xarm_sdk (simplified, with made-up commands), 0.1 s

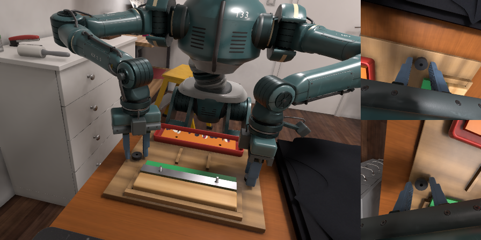R 460 -149 35, 0 1 -100, -51 86 1, 35. L 461 138 35, 0 0 -100, 100 0 0, 35. Base. Camera 936 34 400, -88 -14 -46, -20 98 8
right.set_servo_cartesian([460.0, -149.4, 35.2, 179.6, 0.2, -149.6])
right.set_gripper_position(267)
left.set_servo_cartesian([461.5, 138.3, 34.6, 179.9, 0.0, 89.9])
left.set_gripper_position(267)
base.move(0.0, 0.0, 0.0)

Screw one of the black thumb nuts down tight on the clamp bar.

right.set_servo_cartesian([459.8, -149.3, 29.8, 179.9, 0.1, -149.6])
left.set_servo_cartesian([461.6, 138.3, 30.4, 179.9, 0.1, 89.9])
base.move(-0.2, 0.2, 0.0)
